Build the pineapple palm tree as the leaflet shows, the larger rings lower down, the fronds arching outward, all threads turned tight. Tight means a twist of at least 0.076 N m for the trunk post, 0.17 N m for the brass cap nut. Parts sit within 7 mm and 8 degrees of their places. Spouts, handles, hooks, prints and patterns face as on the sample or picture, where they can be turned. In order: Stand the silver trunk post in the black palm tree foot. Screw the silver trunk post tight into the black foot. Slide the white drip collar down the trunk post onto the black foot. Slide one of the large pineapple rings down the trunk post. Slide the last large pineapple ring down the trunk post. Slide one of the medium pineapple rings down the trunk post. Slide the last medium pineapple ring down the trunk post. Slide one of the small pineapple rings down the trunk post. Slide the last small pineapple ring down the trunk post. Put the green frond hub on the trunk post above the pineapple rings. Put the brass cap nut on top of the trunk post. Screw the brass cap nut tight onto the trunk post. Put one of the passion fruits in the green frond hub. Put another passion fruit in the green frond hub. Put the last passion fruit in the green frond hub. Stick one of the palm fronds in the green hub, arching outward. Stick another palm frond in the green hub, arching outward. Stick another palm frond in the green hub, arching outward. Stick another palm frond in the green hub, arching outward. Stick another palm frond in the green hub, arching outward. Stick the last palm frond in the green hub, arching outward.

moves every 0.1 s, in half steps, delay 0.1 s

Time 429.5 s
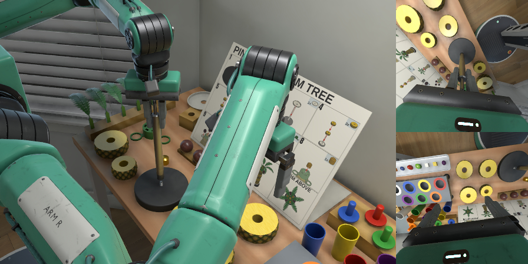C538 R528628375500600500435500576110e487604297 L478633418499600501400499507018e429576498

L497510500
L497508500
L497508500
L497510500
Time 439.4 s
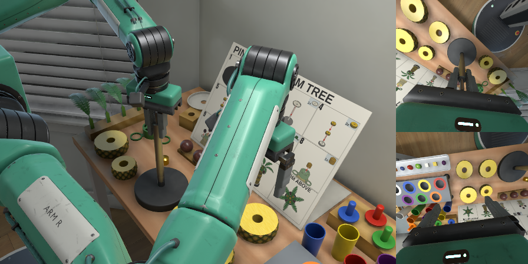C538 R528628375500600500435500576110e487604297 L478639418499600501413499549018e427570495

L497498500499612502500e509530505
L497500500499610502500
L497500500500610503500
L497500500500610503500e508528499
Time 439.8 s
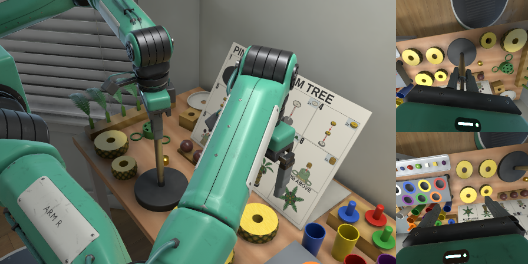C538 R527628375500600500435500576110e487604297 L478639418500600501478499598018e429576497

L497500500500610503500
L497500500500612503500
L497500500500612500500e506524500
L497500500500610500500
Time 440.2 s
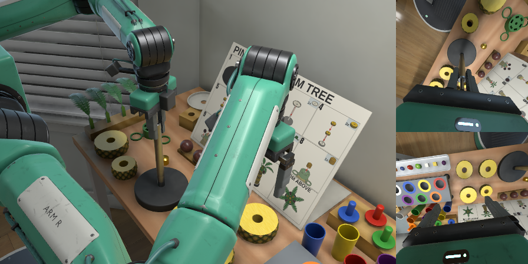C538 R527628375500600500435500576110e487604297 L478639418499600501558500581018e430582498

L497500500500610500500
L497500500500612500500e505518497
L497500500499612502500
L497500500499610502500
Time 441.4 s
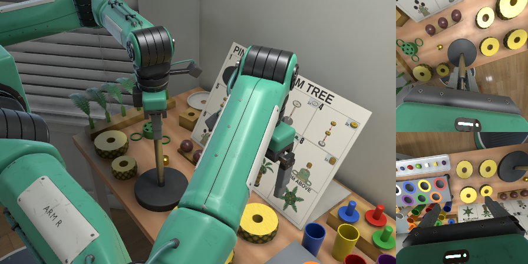C538 R528628375500600500435500576110e487604297 L478639418500600501501501400018e432592499

L496500502502610501500
L496500502502604501500
L496500502502566501500
hold
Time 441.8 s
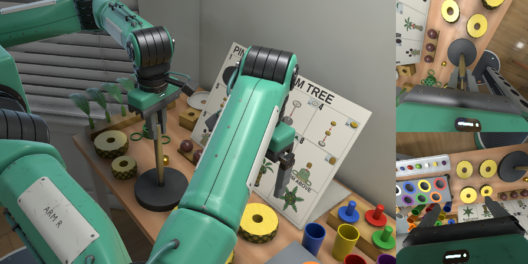C538 R528628375500600500435500576110e487604297 L478639418499600500431500427018e432594499

hold
hold
L496500502502500501511
hold
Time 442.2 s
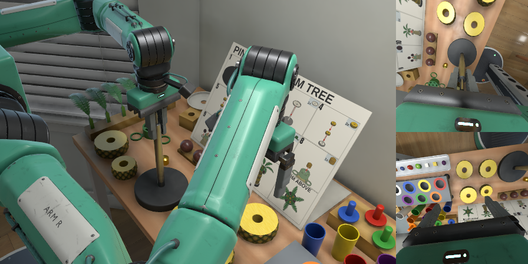C538 R528628375500600500435500576110e487604297 L478639418499600501428500431022e432594499

hold
L497498500500498500500
L497498500500480500500
L497498500500448500500e501494496
L497498500500420500500
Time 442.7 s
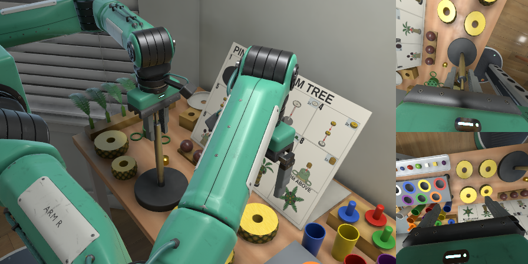C538 R528628375500600500435500576110e487604297 L478639418499600501432500426029e432595499

L497498500501400498500
L497498500501392498500e498488499
L497498500501390498500
L497498500500390500500
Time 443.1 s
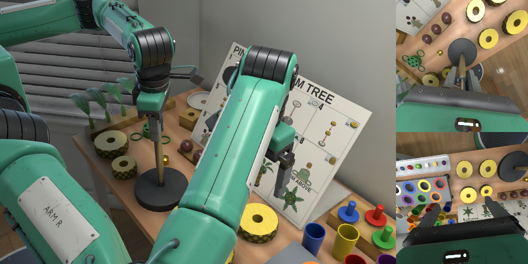C538 R528628375500600500435500576110e487604297 L478639418499600501496501400029e432592499

L497498500498390499500e500486497
L497498500501388498500
L497496500501388498500
L496498499500390500500
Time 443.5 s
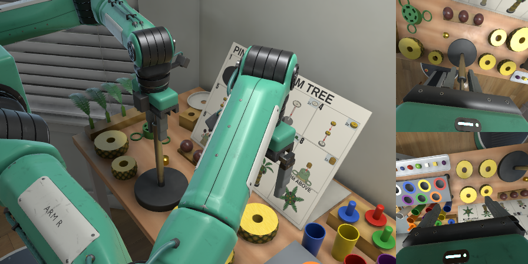C538 R528628375500600500435500576110e487604297 L478639418499600501571502430029e431589499

L497498500500390500500e497488500
L497498500501390498500
L497498500501388498500e497482497
L496498499500388500500
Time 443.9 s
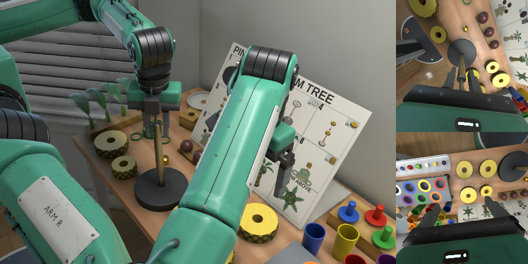C538 R528628375500600500435500576110e487604297 L478639418499600501600501506029e431587499

L497498500500390500500e497484497
L497498500500390500500
L497498500501390498500e497478495
L496498502500390500500
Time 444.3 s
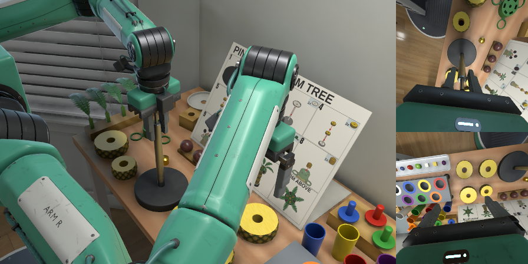C538 R528628375500600500435500576110e487604297 L478639418499600501563500578029e430583498

L497498500498390499500
L497498500501388498500e495476493
L497498500500388500500
L497496500500390500500e495474490
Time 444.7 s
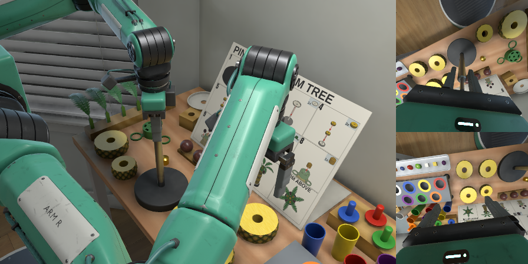C538 R528628375500600500435500576110e487604297 L478639418499600501484499599029e429578497

L497498500500390500500
L496498499501388498500
L496498499501388498500e494472489
L497498500500390500500
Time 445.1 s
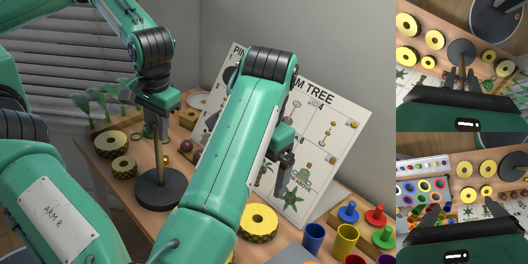C538 R528628375500600500435500576110e487604297 L478639418499600501416498554029e428572496

L497498500498390499500e492468485
L497498500501414498500
L497496500501458498500
hold
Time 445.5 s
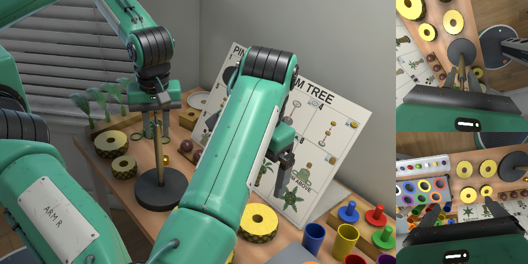C538 R528628375500600500435500576110e487604297 L478639418499600501402499481029e426565493

hold
L496498502500502500482
hold
hold
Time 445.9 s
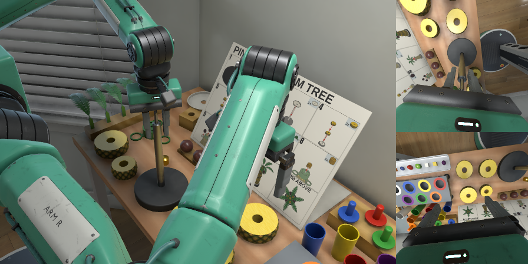C538 R528628375500600500435500576110e487604297 L478639418499600501403499476029e426565493

hold
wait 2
L497498500500534500490
L497498500500572500500
L497498500499594502500
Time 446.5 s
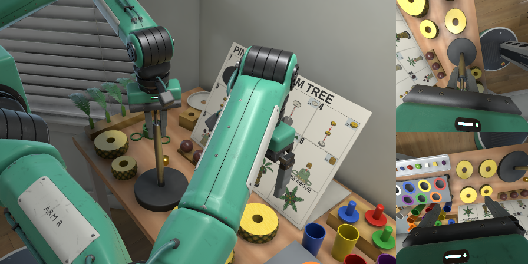C538 R528628375500600500435500576110e487604297 L478639418499600501401499486018e426566494

L497500500499604502500e509530508
L497500500499610502500
L496500499499610502500
L497500500499610502500e509532505
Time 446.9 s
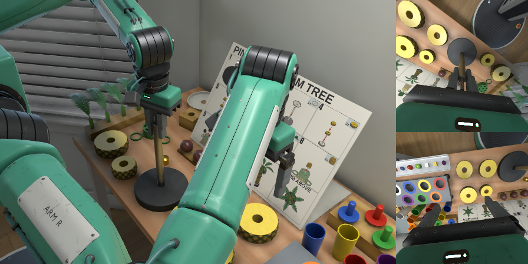C538 R527628375500600500435500576110e487604297 L478639418500600501419499559018e428572496

L497500500499610502500
L496500499500610503500
L497500500500612503500e508528499
L496500502500612503500
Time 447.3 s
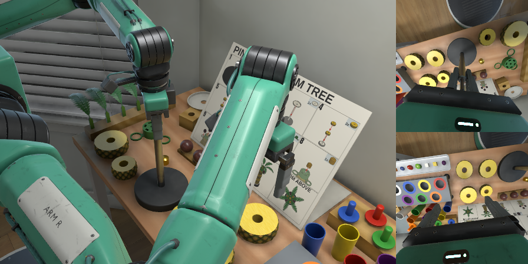C538 R527628375500600500435500576110e487604297 L478639418500600501489499599018e429578498

L496500502500610503500
L496500502500610503500e506524500
L497500500502610501500
L497500500502610501500
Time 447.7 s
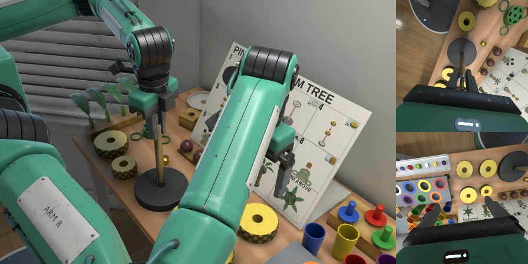C538 R528628375500600500435500576110e487604297 L478639418500600500566500575018e430583499

L496500502502612501500e504518498
L496500502502612501500
L497500500502610501500
L497500500502610501500e504516495
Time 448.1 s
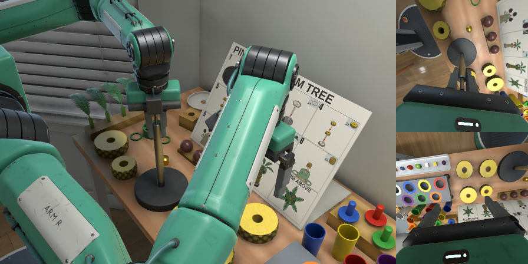C538 R528628375500600500435500576110e487604297 L478639418499600500600501500018e431587499

L496500502502612501500
L497500500502612501500
L497500500502610501500e504510493
L496500502500610500500
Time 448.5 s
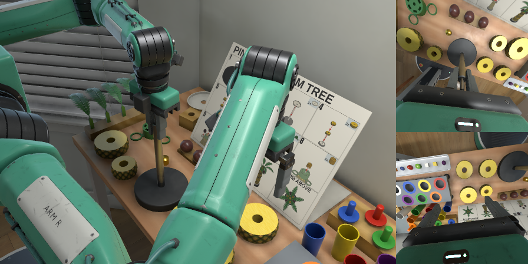C538 R528628375500600500435500576110e487604297 L478639418499600501567501426018e431591499

L497500500500610500500
L497500500502612501500e504510493
L497502500502612501500
L499502502502610501500
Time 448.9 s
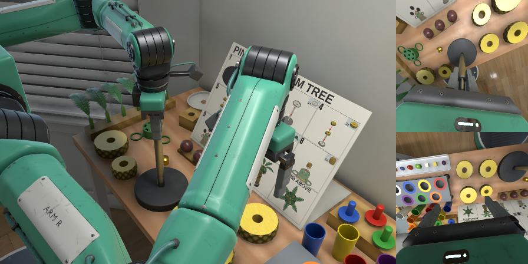C538 R528628375500600500435500576110e487604297 L478639418499600501490500400018e432593499

L499502502502602501500e502506494
L497502500502564501500
L497502500502524501500
hold
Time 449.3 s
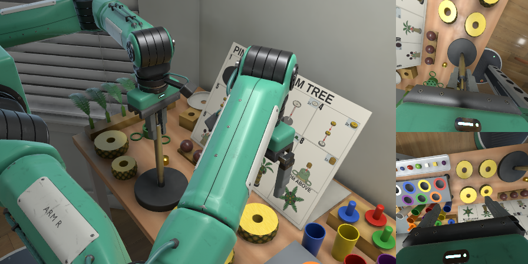C538 R527628375500600500435500576110e487605297 L478639418499600500429500429018e432594499

hold
L497498500500500500500
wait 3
L497498500500500500511
hold
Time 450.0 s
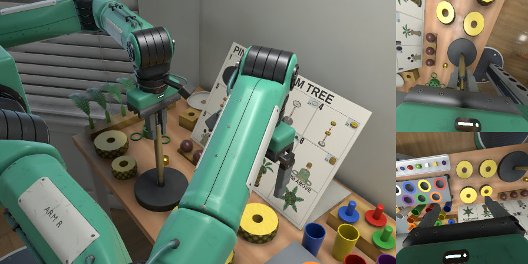C538 R528628375500600500435500576110e487605297 L478639418499600500427500431018e432594499

hold
hold
L497498500500496500500
L497500500500470500500
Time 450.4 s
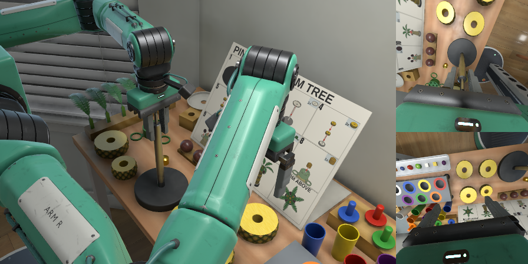C538 R528628375500600500435500576110e487605297 L478639418499600500428500431029e432594499

L497500500500436500500
L497500500500410500500e501492496
L496500502500396500500
L496498502501390498500
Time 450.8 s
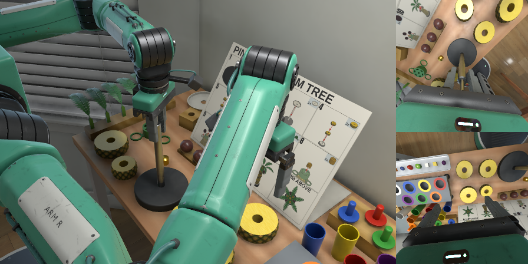C538 R528628375500600500435500576110e487605297 L478640418499600500472500404029e432594499

L497498500501390498500e501486493
L498498499500390500500
L497498500500390500500
L496498502500390500500e500490497
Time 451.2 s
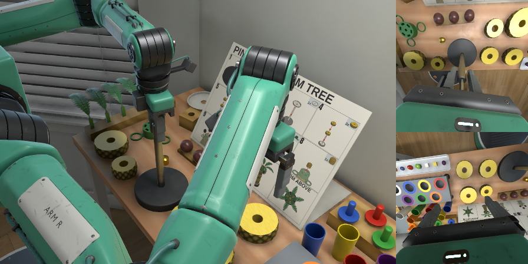C538 R528628375500600500435500576110e487605297 L478640418499600501552501414029e431591499

L497498500500388500500
L496498499500388500500
L496498499501390498500e498484496
L497498500501390498500
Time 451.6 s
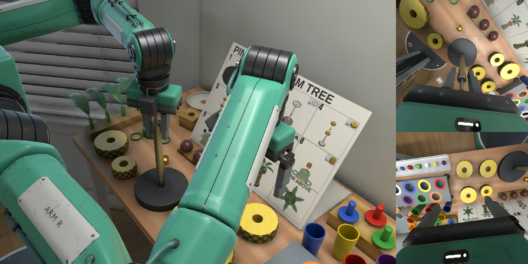C538 R528628375500600500435500576110e487605297 L478640418499600501598501481029e431589499

L497498500500390500500e498482496
L497498500500388500500
L497498500500388500500
L497498500500390500500e497480495
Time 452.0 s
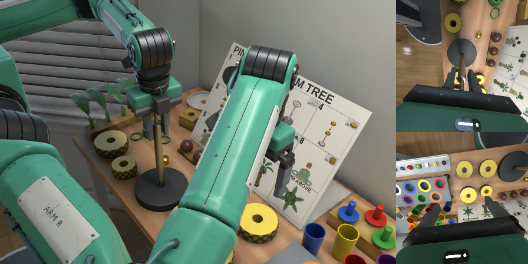C538 R528628375500600500435500576110e487604297 L478640418499600501579500561029e430585499

L497496500501390498500
L497496500501388498500
L497498500498390499500e498480493
L496500502500390500500
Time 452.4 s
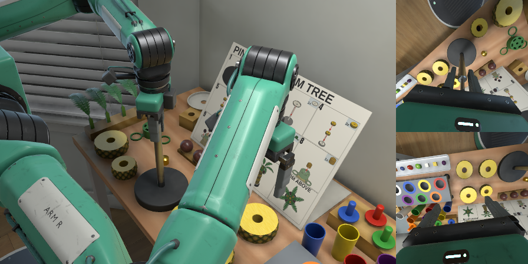C538 R528628375500600500435500576110e487605297 L478640418499600501508499600029e430580498

L496498502500390500500
L496498499500388500500e497480492
L497498500501388498500
L497498500501390498500e495472488
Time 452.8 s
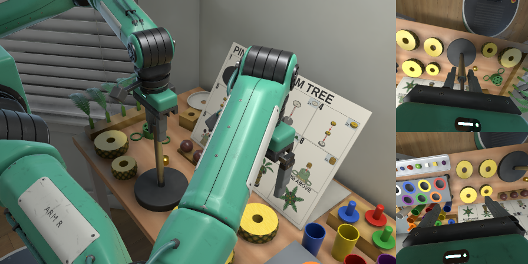C538 R528628375500600500435500576110e487605297 L478640418498600501431498573029e428575497

L497498500498390499500
L496498499498390499500e493470486
L497496500501392498500
L497498500501426498500
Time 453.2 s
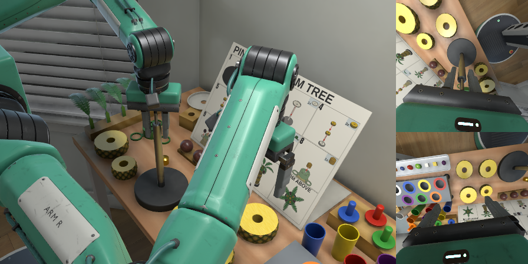C538 R528628375500600500435500576110e487605297 L478640418499600501400499499029e427569495

L497498500500470500500
hold
L497498500500500500482
hold
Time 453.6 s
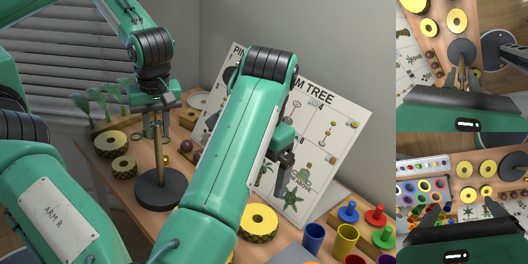C538 R528628375500600500435500576110e487605297 L478640418499600501403499475029e426566494

hold
hold
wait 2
L497498500500538500500
L497498500500576500500e508524507
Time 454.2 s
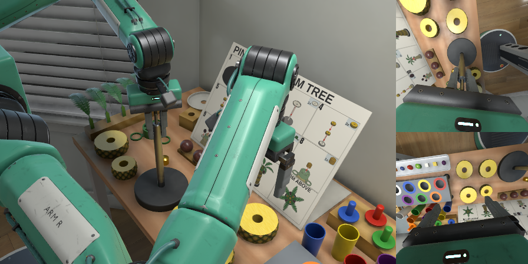C538 R528628375500600500435500576110e487605297 L478640418499600501402499479018e426566493

L497498500499596502500
L497498500499606502500
L497498500499610502500e509532508
L497498500499610502500
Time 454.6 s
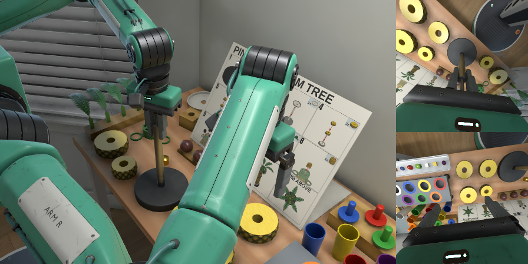C538 R528628375500600500435500576110e487605297 L478640418499600501414499551018e428572496

L497498500499610502500
L497498500499606502500e507528504
L497498500501458498500
hold
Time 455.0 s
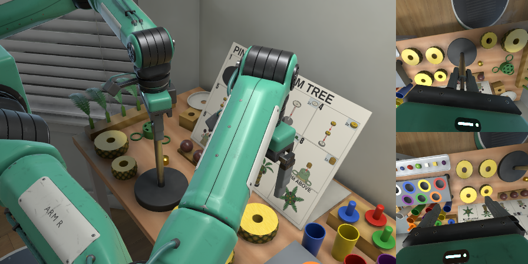C538 R528628375500600500435500576110e487605297 L478640418499600500466499594019e429578498

hold
hold
hold
L496498499501536498500
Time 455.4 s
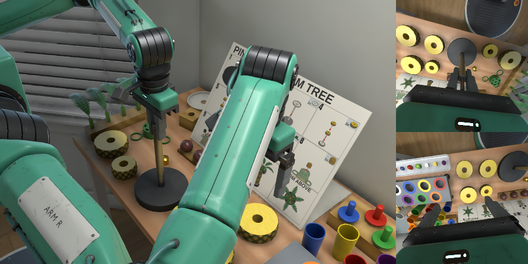C538 R528628375500600500435500576110e487605297 L478640418500600501435499576018e428575497

L496500499501576498500e506516500
L497500500502598501500
L497500500502600501500
L496500502502564501500
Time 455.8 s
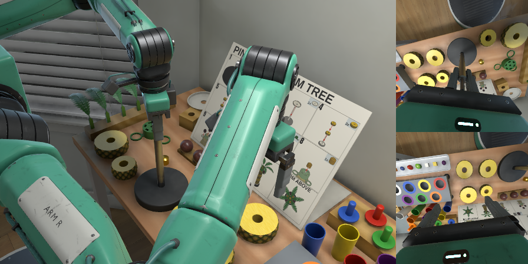C538 R528628375500600500435500576110e487604297 L479640418500600501484499599019e429578498

L494500500502524501500
hold
hold
L497498500500500500500
hold
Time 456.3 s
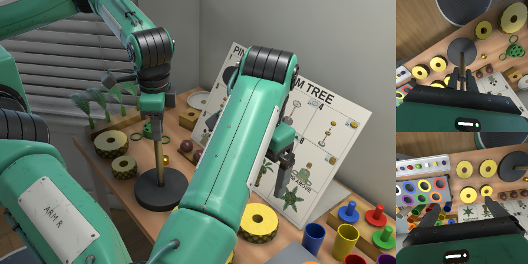C538 R528628375500600500435500576110e487604297 L479640418500600501503499600018e430581498

hold
hold
L497498500500500500517
hold
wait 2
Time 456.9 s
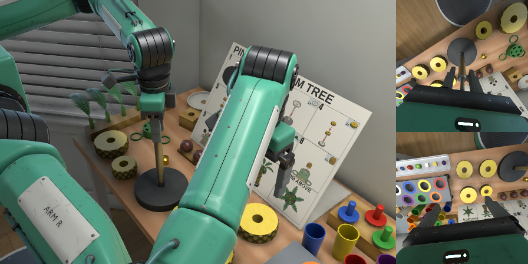C538 R528628375500600500435500576110e487604297 L479640418500600501503499600035e430581498

hold
L496484502
L494464500501502498500
L494440500
L494424500
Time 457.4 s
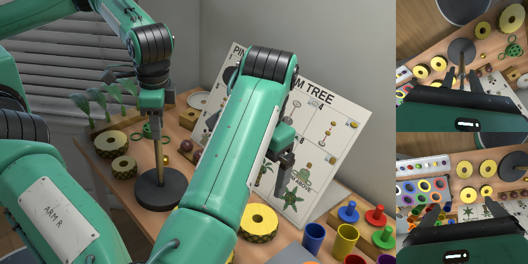C538 R528628375500600500435500576110e487604297 L478636418500600501504499600035e429579498

L498424506
L499436513500502503500
L501458535500510506500e489484512
L504480565500516506487
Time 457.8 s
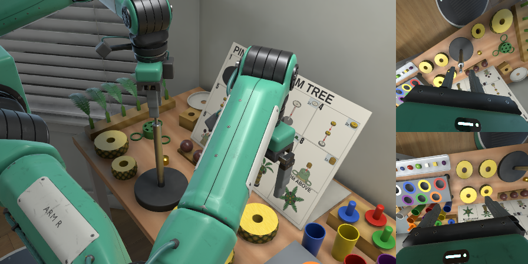C538 R527628375500600500435500576110e487604297 L478621419499600501505499600035e427573498

L504502586502522510500
L506520593502530513500
L506532590504532514500
L504536583504532514500
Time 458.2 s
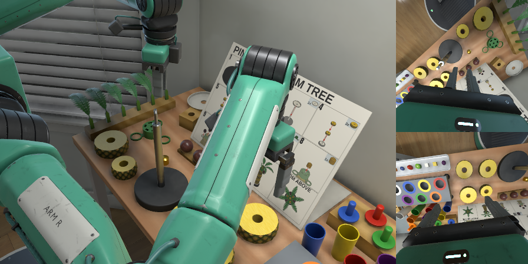C538 R527628375500600500435501576110e487604297 L480621436493600502522499598022e424575507

L504538578507534514500e493518523
L504540575507534514500e491494513
L505538571508534512500e495498509
L504538568508532512500e496510510
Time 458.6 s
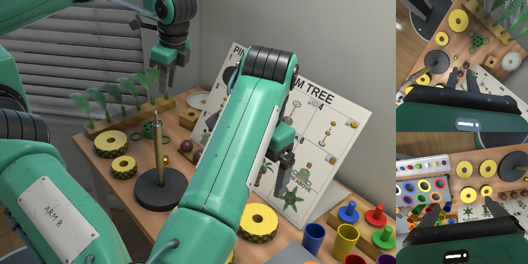C538 R528628375500600500435500576110e487605297 L482630454483598509546500589022e422578513

L503538566509532511500
L503540566509534511500e498506506
L504540565509534511500e497494500
L506538563511532509500e500500500
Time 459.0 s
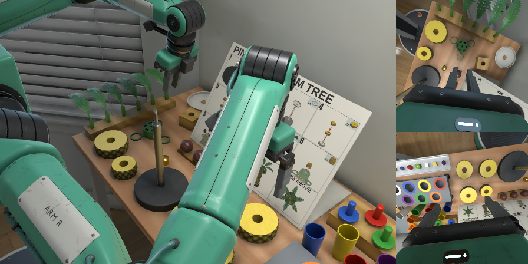C538 R528628375500600500435500576110e487605297 L483639468478596520567500575022e421580516

L506538563512532508500e502512504
L506540566512534508500e498514509
L506540566512534508500
L506540563513534506500
